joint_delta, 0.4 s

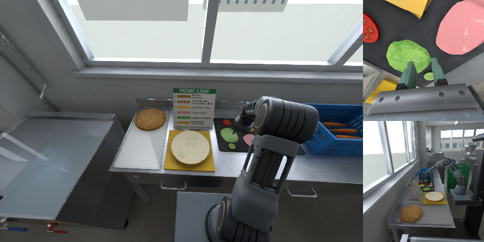R joints 20 31 99 0 50 17, 504 -161 57, 1 0 -100, -61 -79 -1, 35. Torso joints 519. Base. Camera 20 170 648, 70 3 -72, 4 -100 0

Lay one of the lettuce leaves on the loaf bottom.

R499530516501454501500
